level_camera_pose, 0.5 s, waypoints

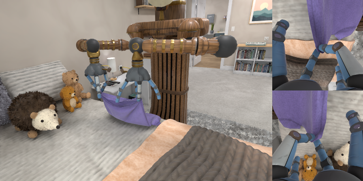R -276 374 974, -4 100 -5, -95 -5 -29, 0, tips 0 -25 178, 116 0 177, 0 -6 176, -115 0 177. L -12 374 806, -3 100 -5, -13 5 99, 0, tips 0 19 178, 116 0 177, 0 -1 178, -116 0 177. Base. Camera 618, -3 37 93, 100 7 0
R431593494496600495405495471000t500500500i500500500m500500500r500500500 L497593451497600495487505599000t500500500i500500500m500500500r500500500 B500500500

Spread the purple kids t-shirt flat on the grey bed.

R424605483t500510495m500490494 L490605441497600495487505599000t500490495m500516489
